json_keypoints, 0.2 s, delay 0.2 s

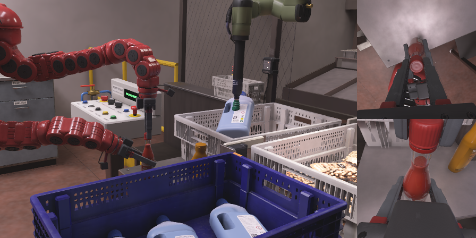R 715 129 79, 72 48 -50, 56 -83 0, 44. L 708 125 182, 1 0 -100, 44 -90 0, 27. Camera 1065 -1097 570, -19 95 -25, 98 20 2
{"right": {"points": [628.5, 71.2, 138.5, 697.2, 155.6, 78.6, 732.9, 102.3, 78.8]}, "left": {"points": [707.5, 124.8, 301.6, 718.6, 103.7, 181.7, 698.4, 145.6, 181.5]}}

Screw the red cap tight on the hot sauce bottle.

{"right": {"points": [630.5, 70.0, 137.2, 692.6, 162.9, 77.2, 739.5, 95.4, 77.5]}, "left": {"points": [708.1, 126.1, 299.3, 721.4, 96.0, 179.4, 694.5, 155.7, 179.3]}}
